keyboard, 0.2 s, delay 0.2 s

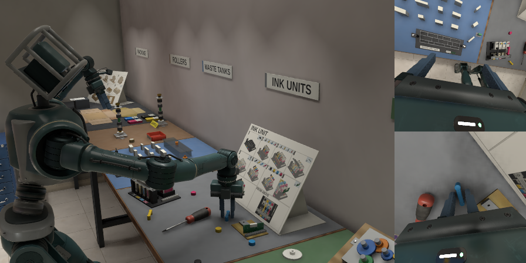R 81 686 1374, -1 100 1, 98 1 -20, 24. L -426 384 1885, 36 93 -1, 37 -16 -91, 110. Base. Camera 703, -1 27 96, 100 4 0

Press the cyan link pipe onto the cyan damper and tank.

R> x24
